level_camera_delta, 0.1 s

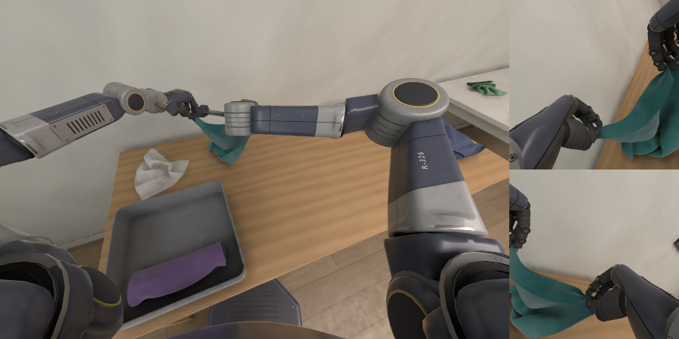R -34 374 499, -3 93 37, 17 -36 92, 0, tips 17 40 123, 25 55 126, 3 53 125, -13 47 121, -28 49 109. L -228 374 551, 15 94 32, -39 35 -85, 0, tips 15 -45 122, 24 -56 126, 4 -55 125, -13 -48 121, -28 -51 109. Base. Head 0 52. Camera 1427, 0 79 62, 100 0 0

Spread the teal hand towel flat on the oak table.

R501500499t502526488i495482492m501492496r500500500l500500500 L500500500t503478490i496517493m501508496r500500500l500500500 B500500500 E501500
